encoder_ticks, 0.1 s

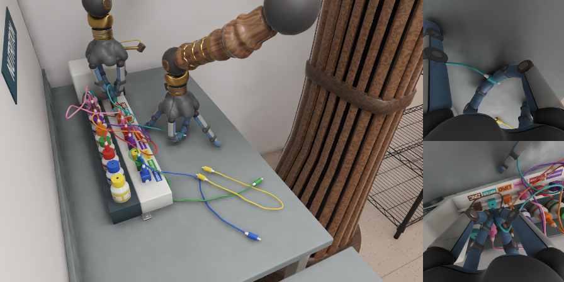R joints 59 63 -112 83 65 -64 10, 658 -359 1005, 3 5 -100, 91 41 5, 0, tips 0 -10 179, 11 -1 180, 0 9 180, -9 1 179. L joints -10 46 -100 55 -125 60 -63, 497 -188 863, 0 0 -100, -78 -63 0, 7, tips 0 13 161, 135 0 167, 0 -14 161, -135 0 167. Torso joints 709. Base. Camera 861 629 1562, -40 -67 -63, -86 51 1
2715,2762,773,2990,2783,1323,2161,0,0,-10,179,11,-1,180,0,9,180,-9,1,179,1937,2575,915,2672,626,2732,1328,7,0,13,161,135,0,167,0,-14,161,-135,0,167,709,0,0,2048

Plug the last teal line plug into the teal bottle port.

2711,2752,772,2972,2779,1332,2153,0,0,11,165,-20,0,158,0,-22,157,21,0,157,1933,2573,916,2665,628,2729,1325,0,1,-3,148,129,0,171,-4,11,140,-129,0,171,708,0,0,2048
